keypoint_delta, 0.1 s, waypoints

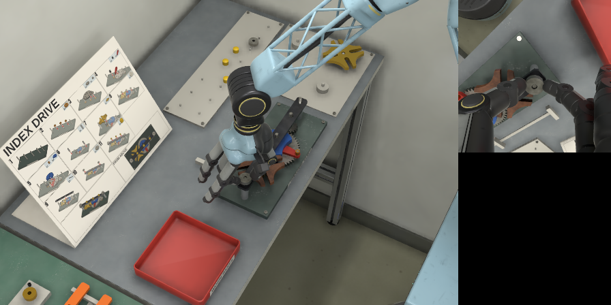R 40 1285 976, -1 100 0, -94 -1 -33, 22, tips 0 -24 176, 30 101 175, 0 22 178, -30 95 177. Base. Camera 1371, 0 78 63, 100 0 0

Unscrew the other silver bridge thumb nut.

R499500501475500509530500487t500510497i500506496m500486495r500500500 B500500500
